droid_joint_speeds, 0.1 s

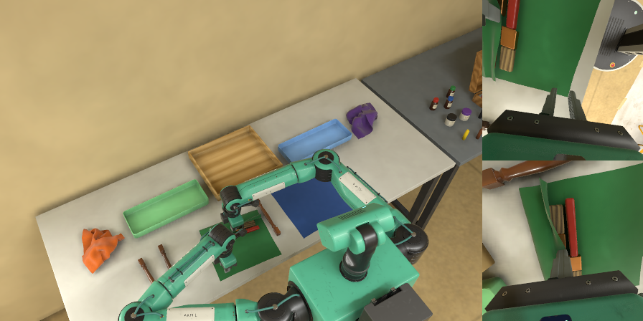R joints 92 -4 -97 80 -88 84 -3, 534 163 28, 1 -1 -100, -100 6 -1, 0. L joints 90 68 -90 138 90 -90 -17, 386 273 58, 0 0 -100, -100 -5 0, 24. Torso joints 559. Base. Camera -326 536 1566, 58 -28 -77, -46 -89 -2

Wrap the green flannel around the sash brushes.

[0.01, 0.12, -0.01, 0.14, -0.01, -0.01, 0.02, 1.00, 0.00, 0.00, 0.00, 0.00, 0.00, 0.00, 0.00, 0.78, 0.000, 0.000, 0.000, 0.00]
